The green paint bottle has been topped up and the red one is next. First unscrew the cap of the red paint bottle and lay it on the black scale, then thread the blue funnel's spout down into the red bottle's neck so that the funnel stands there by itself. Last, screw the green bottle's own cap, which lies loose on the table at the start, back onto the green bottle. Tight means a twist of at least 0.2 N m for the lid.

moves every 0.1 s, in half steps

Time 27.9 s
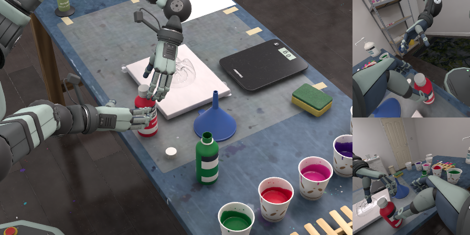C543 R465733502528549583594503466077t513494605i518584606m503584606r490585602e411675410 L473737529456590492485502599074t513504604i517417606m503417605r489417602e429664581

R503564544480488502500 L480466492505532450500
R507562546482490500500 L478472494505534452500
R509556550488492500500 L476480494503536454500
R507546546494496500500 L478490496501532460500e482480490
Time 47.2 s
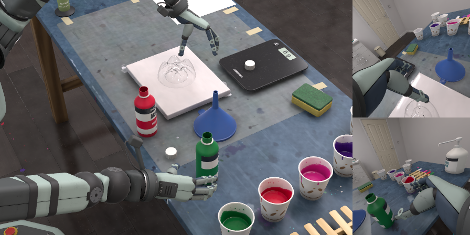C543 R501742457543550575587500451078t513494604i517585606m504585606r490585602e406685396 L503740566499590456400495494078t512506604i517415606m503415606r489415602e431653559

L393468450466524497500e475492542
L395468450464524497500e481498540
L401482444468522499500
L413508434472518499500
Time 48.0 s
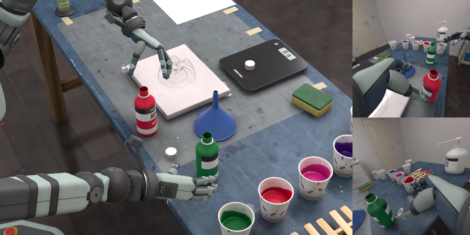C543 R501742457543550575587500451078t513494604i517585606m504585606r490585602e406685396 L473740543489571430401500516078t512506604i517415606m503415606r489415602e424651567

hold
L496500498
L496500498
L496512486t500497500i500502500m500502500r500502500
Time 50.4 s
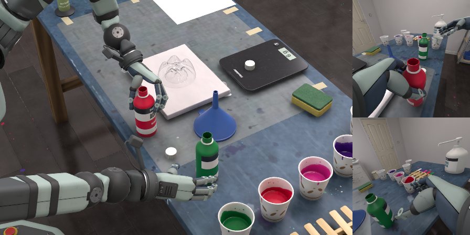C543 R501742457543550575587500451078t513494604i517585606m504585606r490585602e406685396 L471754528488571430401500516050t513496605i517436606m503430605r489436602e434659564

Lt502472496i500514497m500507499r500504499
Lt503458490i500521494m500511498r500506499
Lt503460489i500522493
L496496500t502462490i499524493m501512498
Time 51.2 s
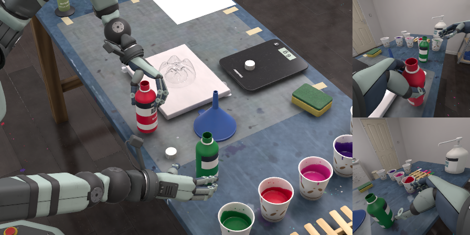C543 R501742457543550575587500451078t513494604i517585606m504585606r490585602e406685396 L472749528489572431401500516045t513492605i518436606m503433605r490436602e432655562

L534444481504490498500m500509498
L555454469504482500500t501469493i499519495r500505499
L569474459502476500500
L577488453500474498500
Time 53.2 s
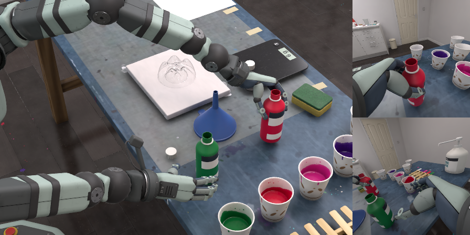C543 R501742457542550575587500451078t513494604i517585606m504585606r490585602e406685396 L552751518535573441415499448045t513492604i518436606m503433605r489436602e448679532

L496522498
L494516498
L496510498
hold
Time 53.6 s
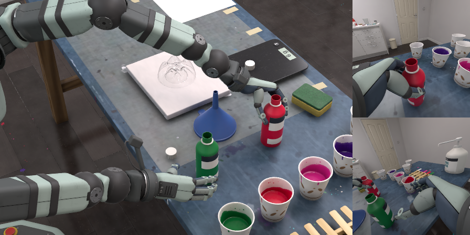C543 R501742457543550575587500451078t513494604i517585606m504585606r490585602e406685396 L553755518535573441415499448045t513492604i518436606m503433605r489436602e450683532

L494500498
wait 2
L494500498t500481498i499512498m501505499r501503500
Lt500497500i500502500m500501500r500501500
Lt500501500i500499500m500499500r500499500
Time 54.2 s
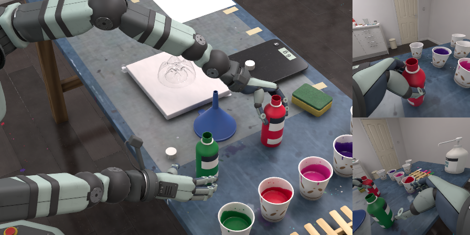C543 R501742457543550575587500451078t513494604i517585606m504585606r490585602e406685396 L553755518535573441415499448046t513493605i518436606m503433605r489436602e450683532

hold
Lt500499500i500499500m500499500r500499500
Lt500499500i500499500m500499500r500498500
Lt500503500i500496500m500496500r500496500
Lt500505500i500490500m500492500r500490500
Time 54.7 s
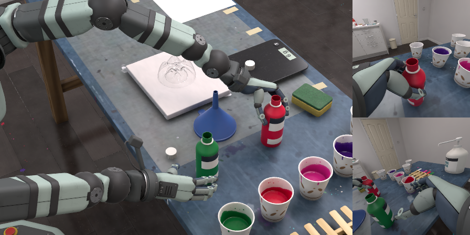C543 R501742457543550575587500451078t513494604i517585606m504585606r490585602e406685396 L553755518535573441415499448053t513497604i518432606m503430605r489433602e450683532

Lt499508499i500488499m500490500r500488500
Lt499509499i500488499m500489500r500487500
Lt500505500
Lt500501500i500496500m500497500
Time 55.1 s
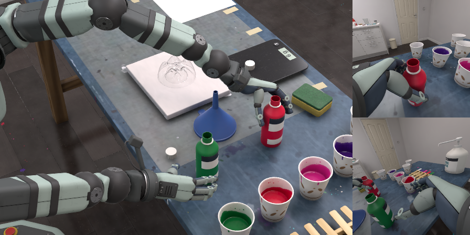C543 R501742457543550575587500451078t513494604i517585606m504585606r490585602e406685396 L553755518535573441415499448074t513505604i518419605m503418605r489418602e450683532

hold
hold
L492496500
L490490504
L486476514
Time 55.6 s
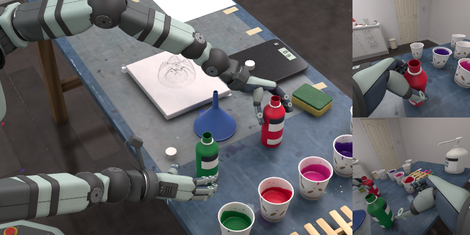C543 R501742457543550575587500451078t513494604i517585606m504585606r490585602e406685396 L552753519535573441415499448072t513503604i518418605m503419605r489418602e449682533

L477458526
L467440539500498498500
L453426549498496496500e482450524
L435432551490494492500e472442523
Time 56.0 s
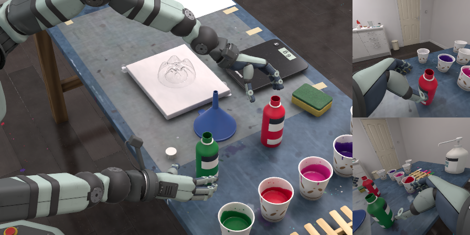C543 R501742457543550575587500451078t513494604i517585606m504585606r490585602e406685396 L545740528538571441416501446072t513503604i518418605m503419605r489418602e444669536

L409458542480486482500
L391482534470480475500
L383492530467476473500
L381496528467476471500
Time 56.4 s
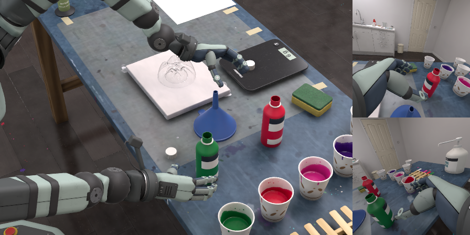C543 R501742457543550575587500451078t513494604i517585606m504585606r490585602e406685396 L523735536559549436425502434072t513503604i518418605m503419605r489418602e435655541

L381500528467476471500e501504542
L398518522468480475500e527534529
L428558515478484484500e562580499
L460586509488490490500
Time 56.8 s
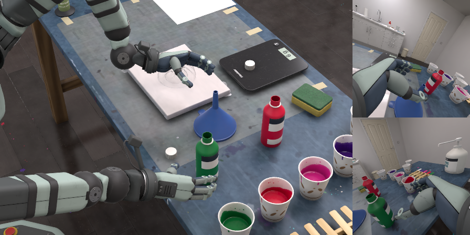C543 R501741457543550575587500451078t513494604i517585606m504585606r490585602e406685396 L505741540574528438436500423072t513503604i518418605m503419605r489418602e438659545

L482584504
L490558498
L490526500
hold
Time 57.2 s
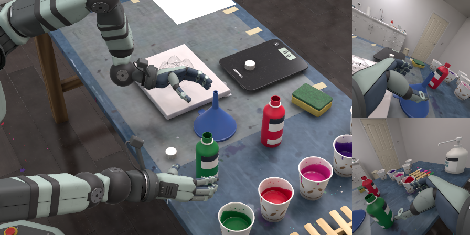C543 R501742457543550575587500451078t513494604i517585606m504585606r490585602e406685396 L505751540574526438436500423072t513503604i518418605m503419605r489418602e446673536

L492500502
hold
hold
Lt500501500i499498500m500509499r500504500
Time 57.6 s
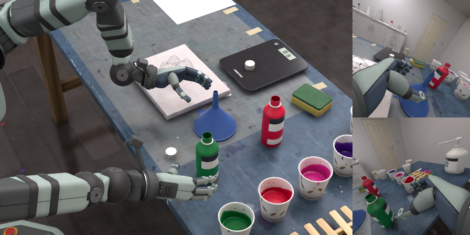C543 R501742457543550575587500451078t513494604i517585606m504585606r490585602e406685396 L505751540574526438436500423072t513503604i518418605m503419605r489418602e446674536

Lt500504500i497495500m501527490r500519496
Lt500506500i496494499m502541472r502544477
Lt500506499i496495498m502533464r502543463
Lm502519468r503526460
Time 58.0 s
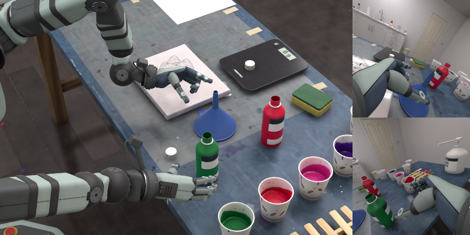C543 R501742457543550575587500451078t513494604i517585606m504585606r490585602e406685396 L505751540574526438436500423060t513510603i514414605m505460575r491463575e446674536

Lr502508475
Lm500502492
Lr500500495
hold
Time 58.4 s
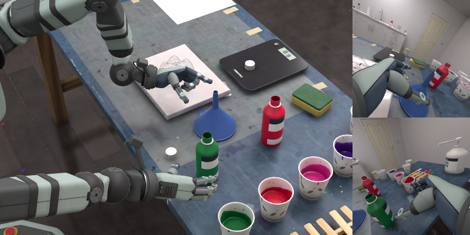C543 R501742457543550575587500451078t513494604i517585606m504585606r490585602e406685396 L505751540574526438436500423059t513510603i513414605m505463563r492466557e446673536

hold
hold
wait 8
L504508496t500492502i499503501
L514518490t500488501i499507500
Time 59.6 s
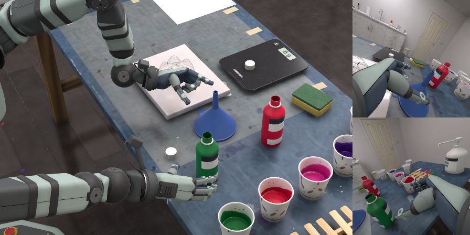C543 R501742457543550575587500451078t513494604i517585606m504585606r490585602e406685396 L506752539574526438436500423055t513507604i513416605m505463562r491466556e447673538

L526520481t500486501i500510500
L535520471t500487500i500510499
L533512473t500489500i500509500
L522508480t500489500i500510500
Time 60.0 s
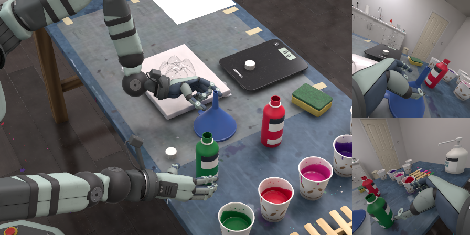C543 R501742457543550575587500451078t513494604i517585606m504585606r490585602e406685396 L513756535574526438436500423033t513492604i512428605m505463562r491466556e447676554

L512504484t500495500i500506500
L506504488t500496500i500505500
Li500505500
Lt500498500
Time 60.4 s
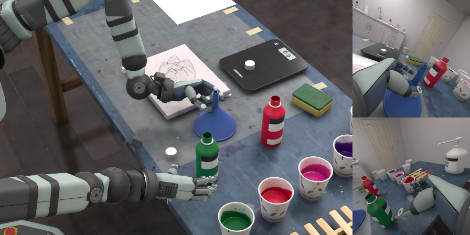C543 R501742457543550575587500451078t513494604i517585606m504585606r490585602e406685396 L515757533574526438436500423025t513487604i513436605m505463562r491466556e447678557

L496500498t500501500i500501500
Lt501492499i501508499m500500499r500500499
Lt500499500i500502500m500500501
Lt500496500i500504500m500500501
Lt499497500i499503500m500500501
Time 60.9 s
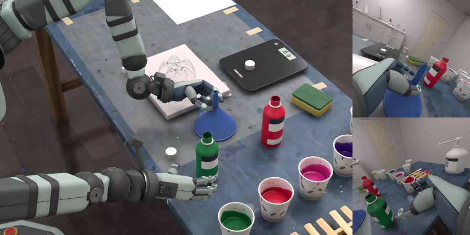C543 R501742457543550575587500451078t513494604i517585606m504585606r490585602e406685396 L515757533574526438436500423019t513483604i513440605m505464563r491466555e447678557

Lt500496500r500500501
Lt500496500i500504500
Lt500496500i500504500
Lt500496500i500504500
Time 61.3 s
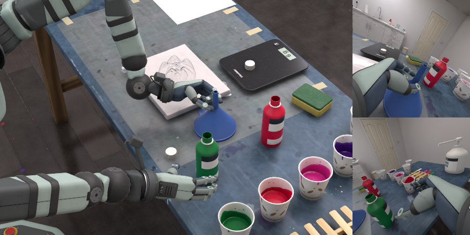C543 R501742457543550575587500451078t513494604i517585606m504585606r490585602e406685396 L515757533574526438436500423012t513478604i513445605m505464563r491466556e447678557

Lt500496500i500504500
Lt500496500i500504500
Lt500496500i501504500
Lt499500500i500502500
Lt500494498i501506498m500500499r500500499
Lt501488496i502512495m500500497r500500497
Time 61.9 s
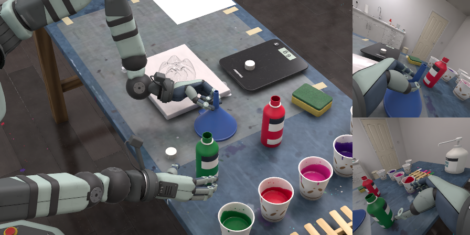C543 R501742457543550575587500451078t513494604i517585606m504585606r490585602e406685396 L515757533574526438436500423007t512476605i513448605m505464563r491466556e447678557

Lt502484495i503515494
Lm500500497
Lm500500497r500500498
Li501513495r500500498
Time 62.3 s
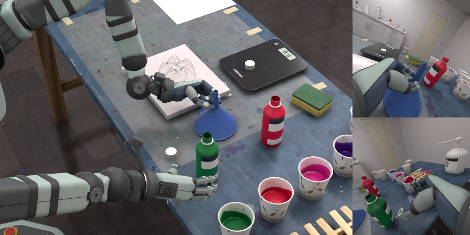C543 R501742457543550575587500451078t513494604i517585606m504585606r490585602e406685396 L515757533574526438436500423005t513474604i514449605m505463559r491466553e447678557

Lm500500497r500500498
hold
L496496498m500500497r500500498
L496488498
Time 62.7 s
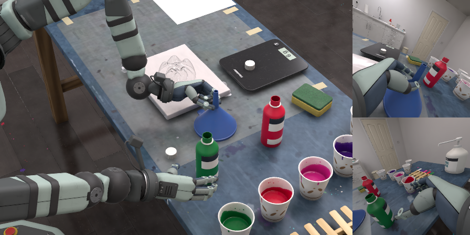C543 R501742457543550575587500451078t513494604i517585606m504585606r490585602e406685396 L515757533574526438436500423005t513474604i513449605m505463556r492466551e447678557

L496474498498500500500
L500448498490494504500m500499498r500499498
L506428494480490510500e460492607
L510432492466484517500e462516609
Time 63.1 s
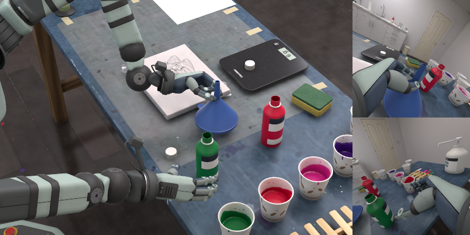C543 R501742457543550575587500451078t513494604i517585606m504585606r490585602e406685396 L516747532576524439439492421006t513474604i513449605m505463554r491465548e441673570

L514444490458478521500e479536576
L518454492454474525500m500500499r500499499e495532534
L518456488449472527500
L518460484446472525500
